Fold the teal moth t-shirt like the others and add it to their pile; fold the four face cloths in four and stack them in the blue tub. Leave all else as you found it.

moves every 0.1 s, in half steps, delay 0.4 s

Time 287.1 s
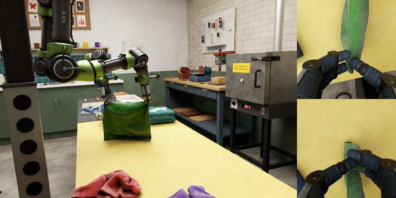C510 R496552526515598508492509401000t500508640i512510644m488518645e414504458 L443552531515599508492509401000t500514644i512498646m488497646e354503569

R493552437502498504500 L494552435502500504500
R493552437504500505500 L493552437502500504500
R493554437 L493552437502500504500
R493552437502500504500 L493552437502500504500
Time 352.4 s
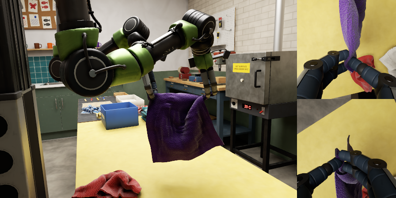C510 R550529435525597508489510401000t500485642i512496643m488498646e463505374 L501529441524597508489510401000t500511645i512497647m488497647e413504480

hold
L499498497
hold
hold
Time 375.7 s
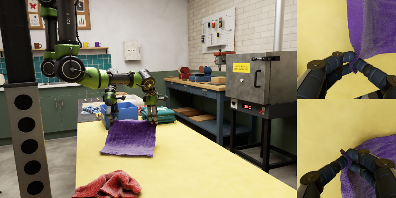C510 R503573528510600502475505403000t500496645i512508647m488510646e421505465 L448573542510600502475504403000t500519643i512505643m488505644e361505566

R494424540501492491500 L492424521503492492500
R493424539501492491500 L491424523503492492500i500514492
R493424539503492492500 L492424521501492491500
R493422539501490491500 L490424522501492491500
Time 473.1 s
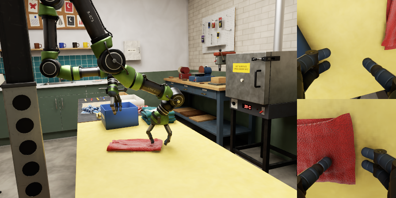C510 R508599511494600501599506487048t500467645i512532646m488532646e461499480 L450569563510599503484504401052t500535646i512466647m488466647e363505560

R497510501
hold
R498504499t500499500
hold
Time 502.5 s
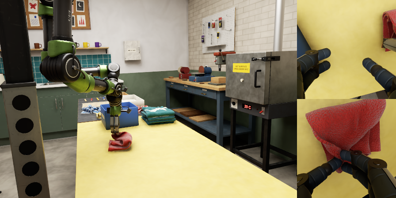C510 R452591527497596474493474404000t500484642i512497644m488498644e421503449 L450569563510599503484504401052t500535646i512466647m488466647e363505560

R489514498494494501500
R489516498494492501500
R488516496494492501500
R489514498496494499500
R491514496496494499500
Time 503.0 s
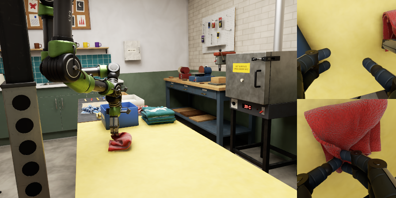C510 R451592526498596472495472404000t500484642i512497644m488498644e422504450 L450569563510599503484504401052t500535646i512466647m488466647e363505560

R492510497496496499500
R494508498
hold
hold
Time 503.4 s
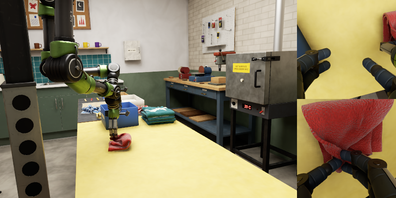C510 R450595526499595469498469405000t500484642i512497644m488498644e422504451 L450569564510599503484504401052t500535646i512466647m488466647e363505560

hold
R497500501
R498498503t500512495i500495496m500496496
R497498505t500498501i500515501m500515501
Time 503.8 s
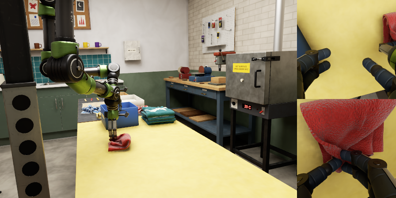C510 R449596526500595468500468405000t500484642i512497644m488498644e423504452 L450569564510599503484504401052t500535646i512466647m488466647e363505560

R498498506t500488503i500529502m500527502
R498500506t500485503i500528502m500525502
R500498507i500522502m500521502
Rt500494501i500510500m500511501
R499498504i500503500m500505500
R498498506
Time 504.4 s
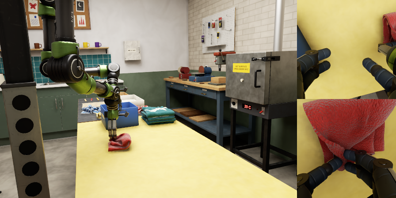C510 R449596527500595468500468405017t500479644i512514646m488513645e424504453 L450569563510599503484504401052t500535646i512466647m488466647e363505560

R498498506
R498498506t500501500
R498498506
R500498507
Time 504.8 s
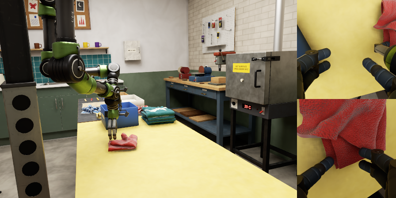C510 R449596528500595467500467405041t500470645i512528647m488528647e424504453 L450569564510599503484504401052t500535646i512466647m488466647e363505560

R499496509
R498494513506500502500
R498488520512500501500
R499474526522498500500
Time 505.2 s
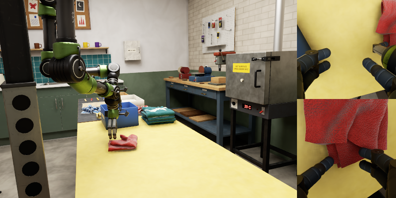C510 R449596529500595467500467405040t500471646i512528647m488528646e424504454 L450569564510599503484504401052t500535646i512466647m488466647e363505560

R500462524527496499500
R506448516531494497500 Lt500502500
R511440505529490496500 Lt500504501
R521442495525486493500 Lt500505501
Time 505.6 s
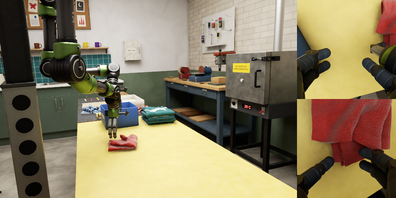C510 R449595531499596471500471404040t500471646i512528647m488528646e424505455 L450569564510599503484504401052t500535646i512466647m488466647e363505560

R532450486517480493500 Lt500504500
R540462477510478492500
R547470474507476493500 Lt500500499
R547474474506476495500 Lt500499500
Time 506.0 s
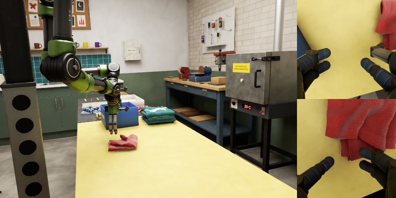C510 R450587534500599489503489401040t500471646i512528647m488528646e419503446 L450568564510599502484503401051t500534646i512466647m488466647e363505560

R550476474506476495500
R550476474505476493500 Lt500499500
R550476474505476493500
R550476474505476493500
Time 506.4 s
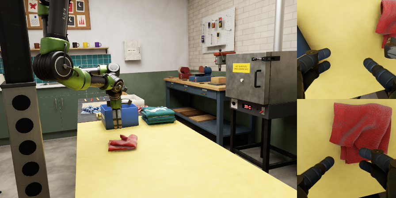C510 R457580531505600496516496401040t500471646i512528647m488528646e414502444 L450569563510599503484504401053t500536645i512466647m488466647e363505560

R551478475503474495500
R555480477502474494500
R555484480501474496500
R557486481498474496500
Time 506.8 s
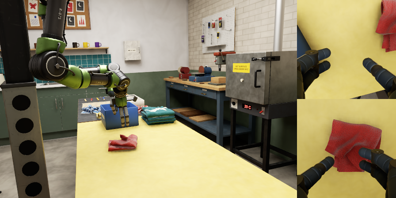C510 R465577527508600500528498404040t500471646i512528647m488528646e411501446 L450569563510599503484504401052t500536645i512466647m488466647e363505560

R556488483498474496500
R553490483496474495500
R546492486496478495500
R537492489498482496500
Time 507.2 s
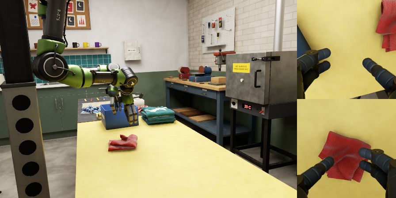C510 R474574523511599503542499409040t500471646i512528647m488528646e410502452 L450569563510599503484504401052t500535645i512466647m488466647e363505560

R526494491498488499500
R515496493498492499500
R505498496
hold
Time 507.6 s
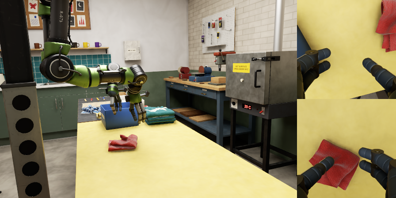C510 R485572520513599504556496417040t500471646i512528647m488528646e415504458 L450569564510599503484504401052t500535645i512466647m488466647e363505560

hold
hold
hold
R511498488500504500500t500498500i500502500m500502500 L503504492t500492500i500508500m500508500
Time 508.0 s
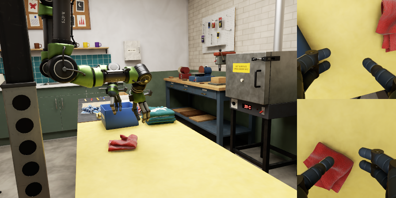C510 R487571519513599504560495420040t500471646i512528647m488528646e416504460 L450569563510599503484504401052t500535645i512466647m488466647e363505560

R524496475503510499500 L509510484501502503500t500497500i500502500m500502500
R540494460503516499500 L515518474501504503500t500489498i500509498m500509498
R552492449504520501500 L521522466499506504500t500495500i500505500m500505500
R563492441502524501500 L523526460499506504500
R565490438502524501500 L524528458499506504500t500498501i500503501m500503501
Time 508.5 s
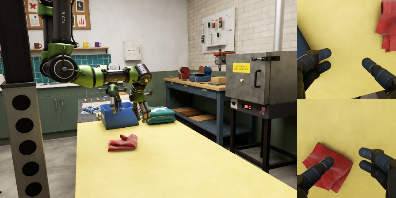C510 R489571518513599504558495419042t500470646i512529647m488529646e417504460 L450570563510600503484504401044t500531645i512470647m488470647e364505560

R563490437502526501500 L524530458499506504500t500493499i500505499m500505499
R560490434503526499500 L523534460497506505500t500483494i500513496m500513496
R557490432503526499500 L521538459492506504500t500496499i500504499m500504499
R552490429503526499500 L522546457488504506500t500505502i500498501m500498501
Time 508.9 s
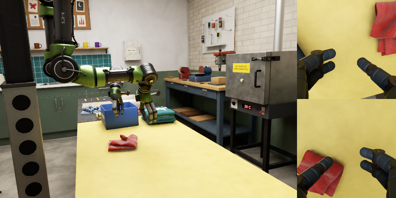C510 R499570509513599504548497412044t500469646i512530647m488530646e419505463 L454574557507600503480504402034t500526645i512475647m488475647e369505562

R550488428503528499500 L521552456485504507500
R546490427502528501500 L522556457484504509500t500506502
R542490432502526501500 L520554460484504509500
R538490438502524501500 L517550465485502507500
